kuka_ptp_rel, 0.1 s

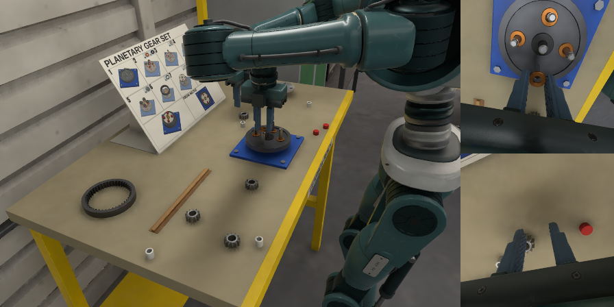R joints 71 31 -88 77 -105 78 -125, 527 -172 45, 1 0 -100, -14 -99 0, 33. L joints 86 23 -106 111 80 -75 0, 360 42 92, 0 0 -100, -100 0 0, 22. Torso joints 493. Base. Camera 58 828 563, 39 -74 -55, -90 -44 -4

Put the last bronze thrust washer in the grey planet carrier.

L: GRIP(12.0)
